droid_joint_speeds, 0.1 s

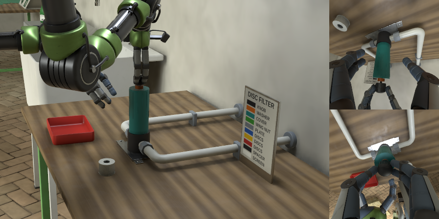R joints -27 6 109 23 -82 147, 472 28 233, 0 0 -100, -44 -90 0, 27, tips 0 -22 145, 12 22 147, -12 22 147. L joints -25 -29 121 -35 -50 -84, 406 92 167, 43 -44 -79, 71 71 0, 84, tips 0 51 145, 12 -50 147, -12 -50 147. Torso joints 733. Base. Camera -310 -1112 594, 58 75 -32, 80 -60 3

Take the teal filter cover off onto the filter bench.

[0.06, 0.07, -0.05, 0.32, -0.27, -0.51, 0.92, 0.000, 0.080, -0.035, 0.000, -0.062, -0.023, 0.000, -0.062, -0.023, 0.00, 0.00, 0.00, 0.00, 0.00, 0.00, 0.33, 0.000, 0.000, 0.000, 0.000, 0.000, 0.000, 0.000, 0.000, 0.000, 0.000, 0.000, 0.000, 0.00]
